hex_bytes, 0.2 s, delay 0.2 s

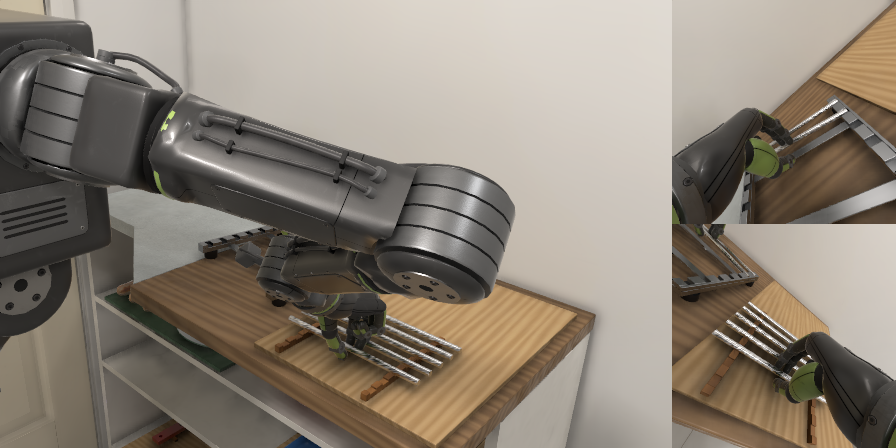R 38 498 783, 11 99 13, 65 -17 74, 13, tips 15 33 124, 24 62 126, 7 61 125, -10 41 66, -22 39 59. L -51 470 1112, 16 98 14, -75 21 -63, 18, tips 15 -33 125, 24 -61 125, 7 -71 131, -9 -40 66, -21 -39 60. Base. Camera 524, 1 37 93, 100 -4 0

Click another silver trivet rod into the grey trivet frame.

800800800800800800D9C8017F38008008008008008008008008008008008008007F97B586972B808815DCF8008008008008008007F38647D5800800800800800800800800800
